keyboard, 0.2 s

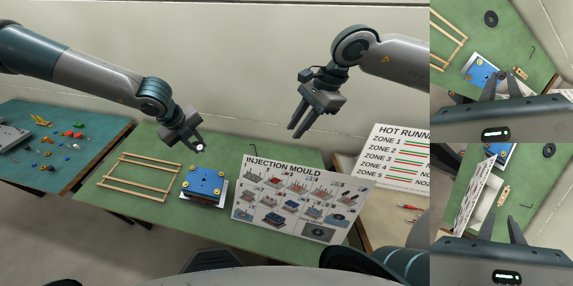R 282 349 374, -9 100 0, -9 -1 100, 36. L -59 415 356, 31 93 21, 77 -38 52, 27. Base. Camera 1541, 0 74 67, 100 0 0

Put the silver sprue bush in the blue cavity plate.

R> d18 r4 s1 l2 L> d4 f27 s15 k5 q12 j5 x26
